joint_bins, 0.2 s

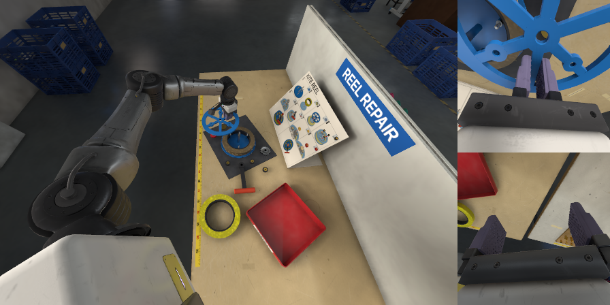R joints 104 72 -94 125 99 -95 53, 400 -340 361, 0 0 -100, 0 -100 0, 94. L joints 75 61 -95 72 89 -70 5, 548 513 126, 0 0 -100, 12 99 0, 12. Torso joints 410. Head 52 60. Camera 200 52 742, 30 39 -87, 79 -61 0

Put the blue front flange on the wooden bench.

128 128 128 128 128 128 128 255 121 130 129 114 133 134 40 0 128 128 128
